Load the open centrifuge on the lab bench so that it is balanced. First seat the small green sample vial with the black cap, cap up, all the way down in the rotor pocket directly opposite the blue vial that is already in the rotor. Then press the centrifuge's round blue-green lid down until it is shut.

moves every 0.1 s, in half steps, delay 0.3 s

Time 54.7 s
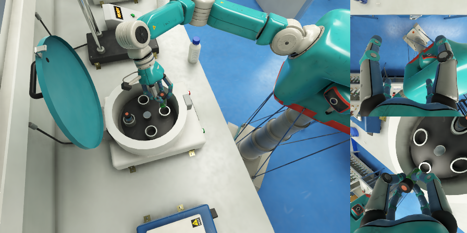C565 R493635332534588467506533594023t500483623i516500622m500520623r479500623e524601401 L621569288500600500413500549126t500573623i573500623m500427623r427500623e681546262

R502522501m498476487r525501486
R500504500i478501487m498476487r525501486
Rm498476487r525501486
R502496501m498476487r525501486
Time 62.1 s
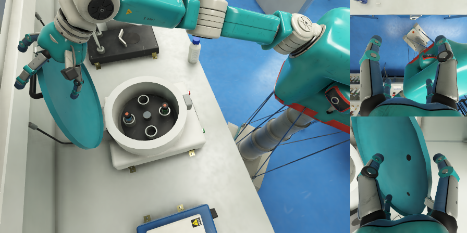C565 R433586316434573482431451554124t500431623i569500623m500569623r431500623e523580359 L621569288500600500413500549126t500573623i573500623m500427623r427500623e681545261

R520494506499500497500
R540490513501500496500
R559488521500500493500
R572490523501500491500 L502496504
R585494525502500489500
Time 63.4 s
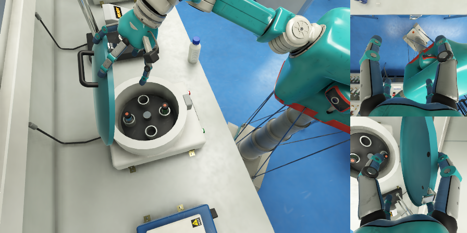C565 R470587327445582485425459552126t500431623i571500622m500571622r431500623e524582392 L621569288500600500413500549126t500573623i573500623m500427623r427500623e681545261

R583558523504498483500
R579566523503500485500
R576572521503500485500i496500501m500496501
R570576519503500485500m500496501
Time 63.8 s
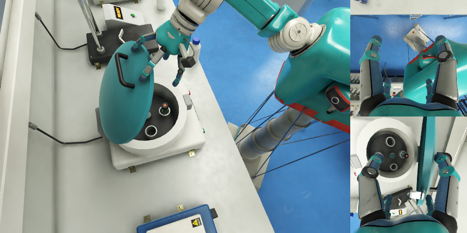C565 R492599333453587487421465551125t500431623i570500623m500570623r431500623e532576406 L621569288500600500413500549126t500573623i573500623m500427623r427500623e681545261

R561580518503500485500
R553586515503500485500
R547588513505500486500i501500500
R534580511504500488500m500498501
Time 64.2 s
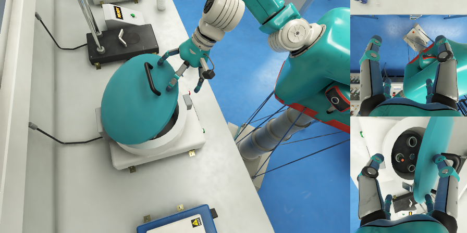C565 R508615338461592489419472551123t500431623i567500624m500568623r431500623e541569414 L621569288500600500413500549126t500573623i573500623m500427623r427500623e681545261

R524568507502500489500i502500500
R518556505501500491500m500499500
R512546504m500501500
R508536503501498496500
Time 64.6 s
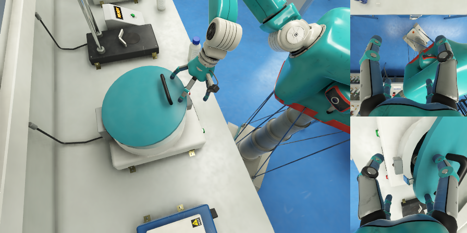C565 R516631340469595492417477550122t500431623i567500624m500567624r431500623e542567415 L621569288500600500413500549126t500573623i573500623m500427623r427500623e681545261

R505530503501500496500
R502526501501500496500m500501500
R502526501
R499526502m500499500
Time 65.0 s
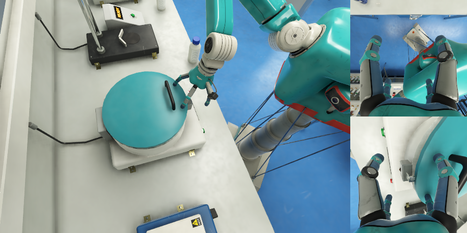C565 R519643341474596493415481549123t500431623i569500624m500568624r431500623e540569414 L621569288500600500413500549126t500573623i573500623m500427623r427500623e681545261

R497524501
R497516501
Ri499500500
Ri497500500m500494502
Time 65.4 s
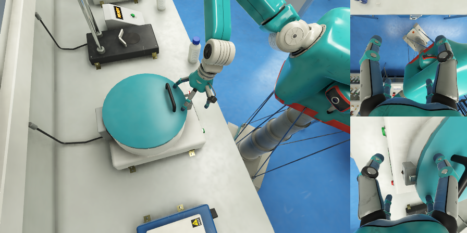C565 R520647341474596493415481550126t500431623i569500623m500571623r431500623e538571412 L621569288500600500413500549126t500573623i573500623m500427623r427500623e681545261

Rm500493502
R494506501m500492503
R496486502i496500501m500491503
R501460503i495500502m500490504
R508430503i498500501m500494502
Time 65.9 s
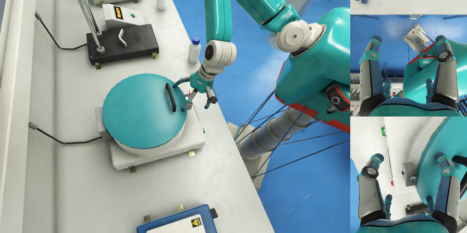C565 R520648341472596493416479550126t500431623i571500622m500573621r431500623e538571412 L621569288500600500413500549126t500573623i573500623m500427623r427500623e681545261

R517410504i501500500m500501500
R522408508m500504499e527486521
R522418508
R520436506
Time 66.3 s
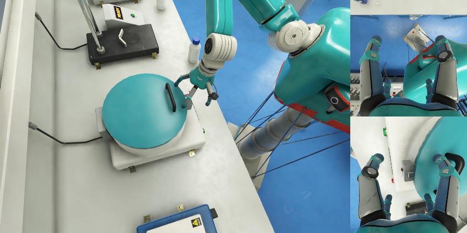C565 R521641341475597493415482549120t500431623i567500623m500565624r431500623e541568414 L620569288500600500413500549126t500573623i573500623m500427623r427500623e681545261

R518454505
R512474504
hold
hold
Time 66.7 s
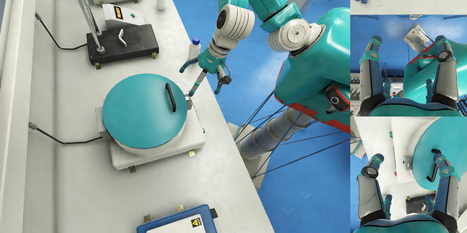C565 R525625343475597492415482549124t500431623i568500623m500568624r431500623e546565418 L621569288500600500413500549126t500573623i573500623m500427623r427500623e681545261

hold
hold
hold
hold
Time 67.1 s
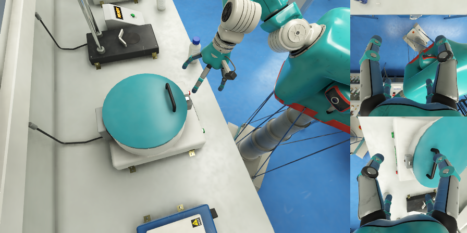C565 R527621343475597493415482549124t500431623i569500623m500568623r431500623e547565419 L621569288500600500413500549126t500573623i573500623m500427623r427500623e681545261

hold
hold
hold
hold
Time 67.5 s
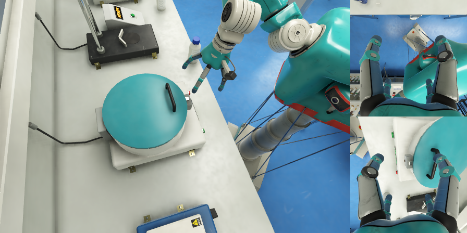C565 R527621343476597493415482549124t500431623i569500623m500568623r431500623e547565419 L621569288500600500413500549126t500573623i573500623m500427623r427500623e681545261

hold
hold
hold
hold
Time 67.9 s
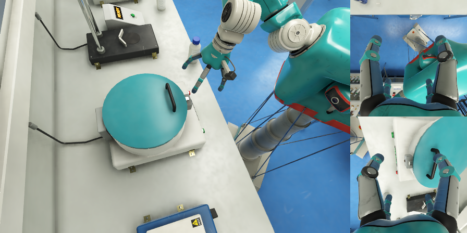C565 R527621343476597493415482549124t500431623i569500623m500568623r431500623e547565419 L621569288500600500413500549126t500573623i573500623m500427623r427500623e681545261

done
